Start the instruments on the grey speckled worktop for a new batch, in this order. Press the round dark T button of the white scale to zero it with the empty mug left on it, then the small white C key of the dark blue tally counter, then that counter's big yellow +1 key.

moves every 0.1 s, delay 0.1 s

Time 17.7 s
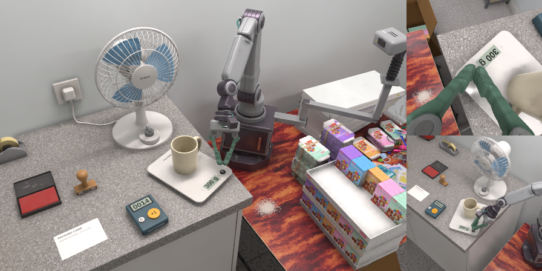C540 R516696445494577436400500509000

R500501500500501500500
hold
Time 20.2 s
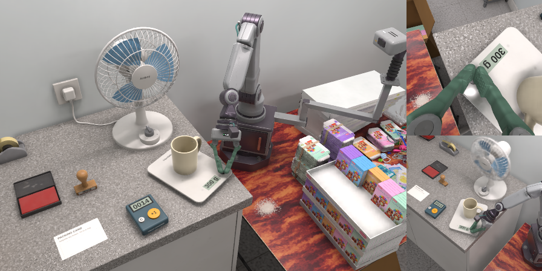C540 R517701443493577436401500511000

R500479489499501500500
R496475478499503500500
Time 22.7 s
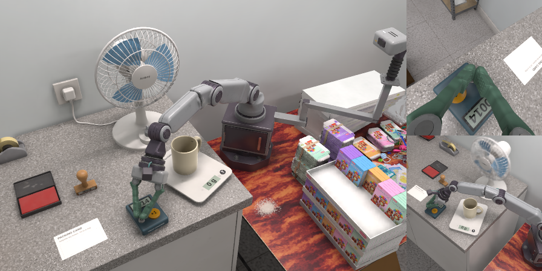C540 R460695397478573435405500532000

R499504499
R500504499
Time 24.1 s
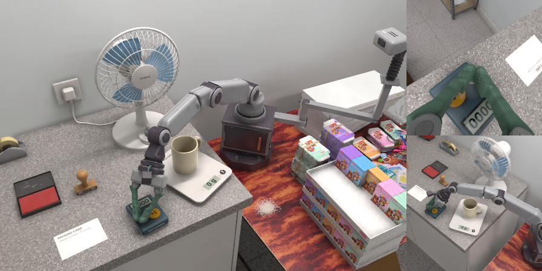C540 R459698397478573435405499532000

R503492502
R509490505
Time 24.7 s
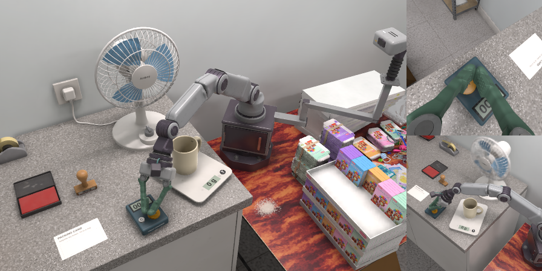C540 R465695401478573435405500532000

R504508503
R501507501
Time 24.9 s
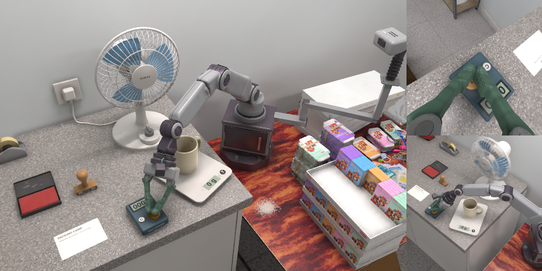C540 R467697402478573435405499532000

R500506500
R500501500
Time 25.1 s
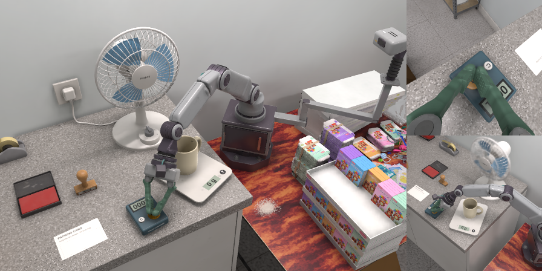C540 R467698402478573435405500532000

R500495500
R500487500
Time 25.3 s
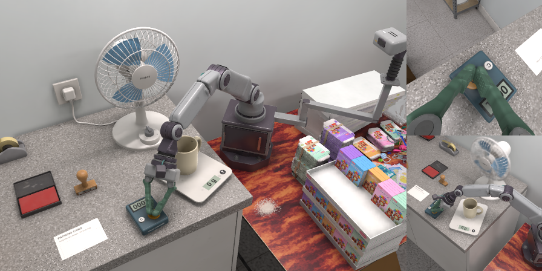C540 R467698402478573435405500532000

R500481500
R500486500
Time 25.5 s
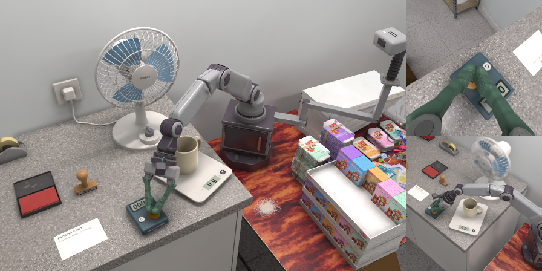C540 R467695402478573435405500532000

hold
hold
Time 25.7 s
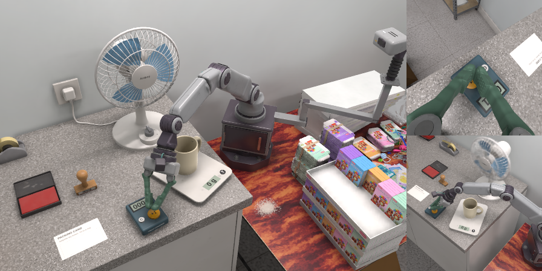C540 R467692402478573435405500532000

hold
R500485501500500500540
R501470504500500500540
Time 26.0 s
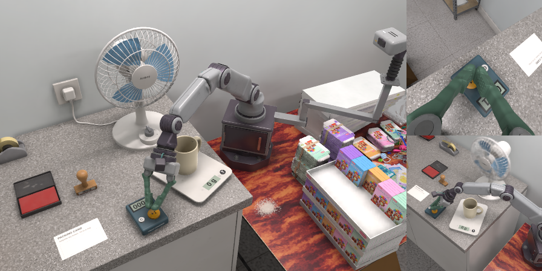C540 R467692402478573435405500532000

R504460511500500500540
R506458518500500500540
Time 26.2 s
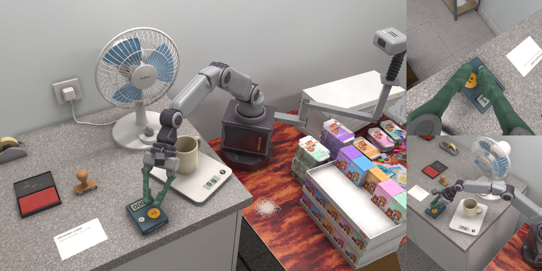C540 R468686403478573435405499532019

R508463523500500500540
R508471524500500499540
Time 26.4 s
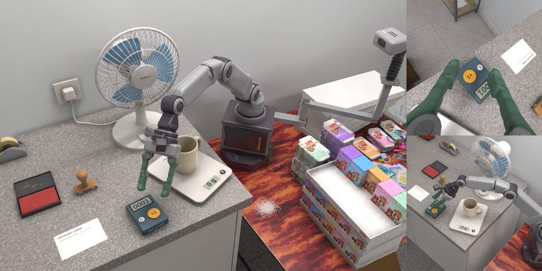C540 R469679405478573435405500532049

R507480520500500499529
R505487515
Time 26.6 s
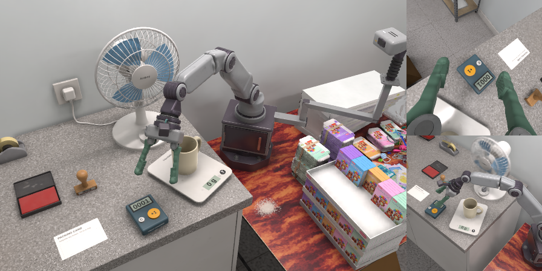C540 R471671412478573435405500532091

R503494508
R501498503
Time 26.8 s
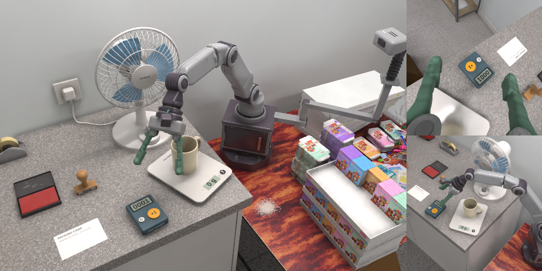C540 R472668415478573435405500532100

hold
hold
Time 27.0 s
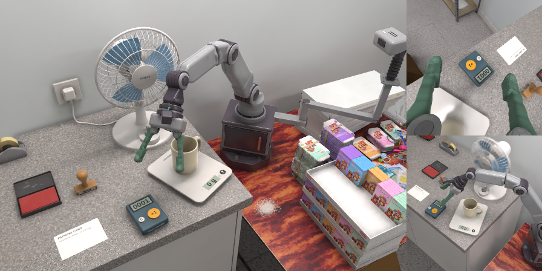C540 R472667416478573435405500532100

hold
hold
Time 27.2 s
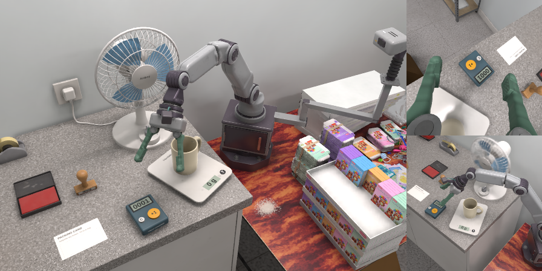C540 R472667416478573435405500532100

hold
hold
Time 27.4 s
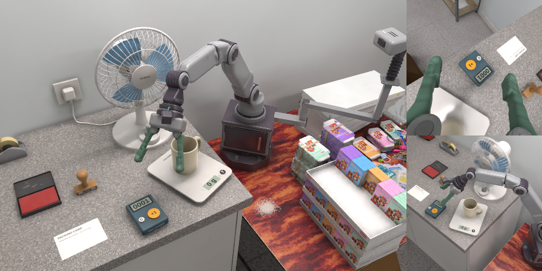C540 R472667416478573435405500532100

hold
hold
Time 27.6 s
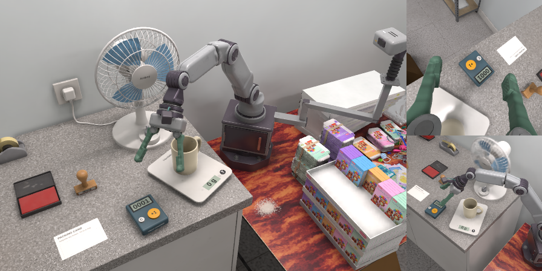C540 R472667416478573435405500532100

done
